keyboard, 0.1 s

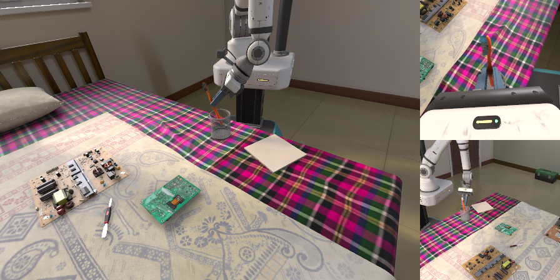R -8 307 655, -65 75 11, 15 -1 99, 13. Camera 455, -5 59 81, 100 8 0

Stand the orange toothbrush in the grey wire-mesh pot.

> d1 f8 x4
